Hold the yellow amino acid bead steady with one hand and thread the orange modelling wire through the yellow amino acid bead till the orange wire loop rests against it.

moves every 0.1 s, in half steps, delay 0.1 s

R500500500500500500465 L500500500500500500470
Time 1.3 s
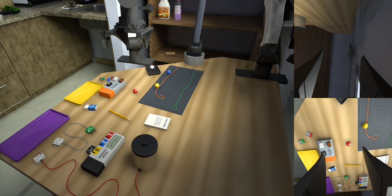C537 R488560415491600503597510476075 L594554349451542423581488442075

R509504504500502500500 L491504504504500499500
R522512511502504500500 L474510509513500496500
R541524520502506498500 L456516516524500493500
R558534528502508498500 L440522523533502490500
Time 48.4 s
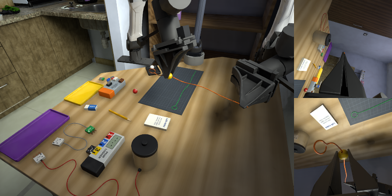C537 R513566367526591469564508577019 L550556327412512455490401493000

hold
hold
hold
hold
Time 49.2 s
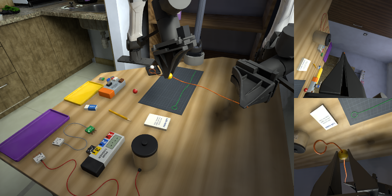C537 R513566367526591469564508577019 L550556327412512454490401493000

hold
hold
hold
hold
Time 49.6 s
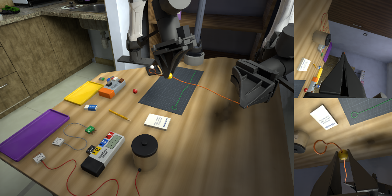C537 R513566367526591469564508577019 L550556327412512454490401493000

hold
hold
hold
hold
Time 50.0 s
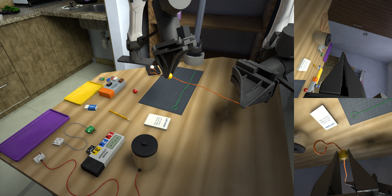C537 R513566367526591469564508577019 L550556327412512454490401493000

hold
hold
hold
hold
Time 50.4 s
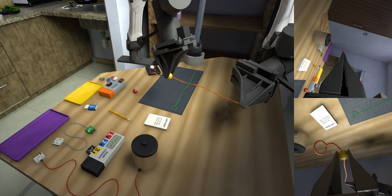C537 R513566367526591469564508577019 L550556327412512454490401493000

hold
hold
hold
hold
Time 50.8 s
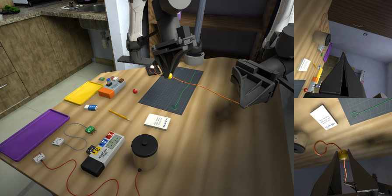C537 R513566367526591469564508577019 L550556327412512454490401493000

hold
hold
hold
hold
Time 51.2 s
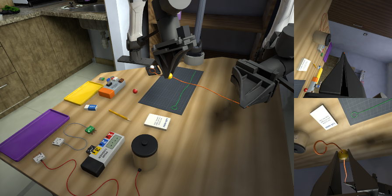C537 R513566367526591469564508577019 L550556327412512454490401493000

hold
hold
hold
hold
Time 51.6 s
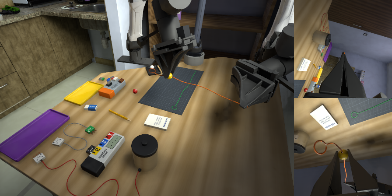C537 R513566367526591469564508577019 L550556327412512454490401493000

hold
hold
hold
hold
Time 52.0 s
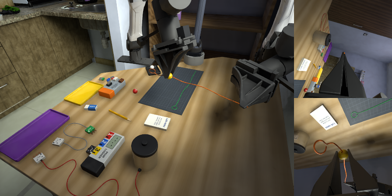C537 R513566367526591469564508577019 L550556327412512454490401493000

hold
hold
hold
hold
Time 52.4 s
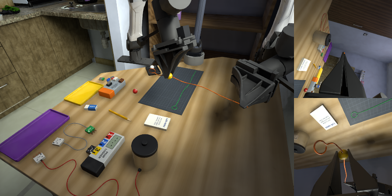C537 R513566367526591469564508577019 L550556327412512454490401493000

hold
hold
hold
hold
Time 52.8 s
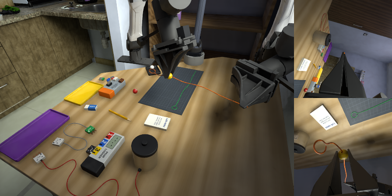C537 R513566367526591469564508577019 L550556327412512454490401492000

hold
hold
hold
hold
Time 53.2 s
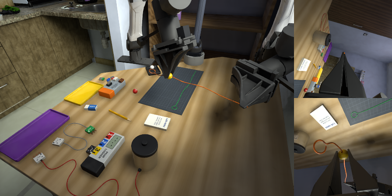C537 R513566367526591469564508577019 L550556327412512454490401492000

hold
hold
hold
hold
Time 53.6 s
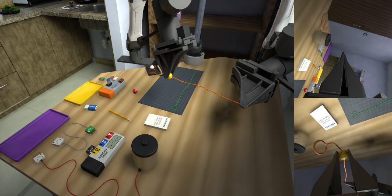C537 R513566367526591469564508577019 L550556327412512454490401492000

hold
hold
hold
hold
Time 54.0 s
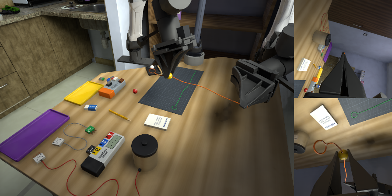C537 R513566367526591469564508577019 L550556327412512454490401492000

hold
hold
hold
hold
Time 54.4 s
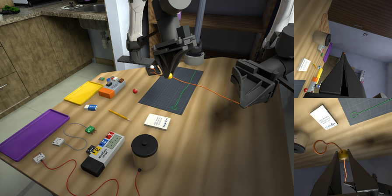C537 R513566367526591469564508577019 L550556327412512454490401492000

hold
hold
hold
hold
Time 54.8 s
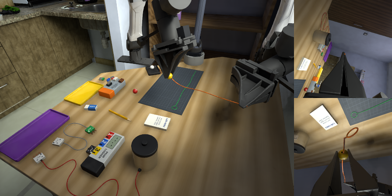C537 R513566367526592469564508577019 L550556327412512455490401492000

hold
hold
hold
hold
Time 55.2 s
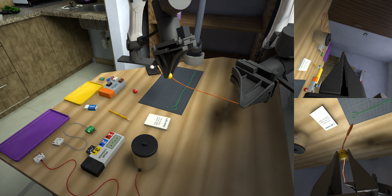C537 R513566367526592469564508577019 L550556327412512455490401492000

hold
hold
hold
hold
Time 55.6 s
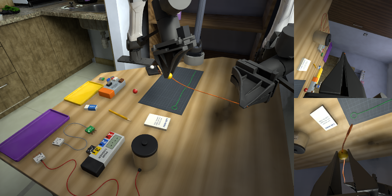C537 R513566367526592469564508577019 L550556327412512454490401492000

hold
hold
hold
hold
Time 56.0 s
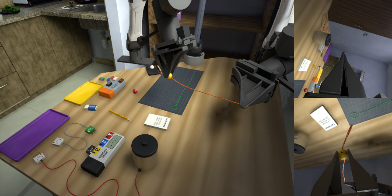C537 R513566367526592469564508577019 L550556327412512454490401492000

hold
hold
hold
hold
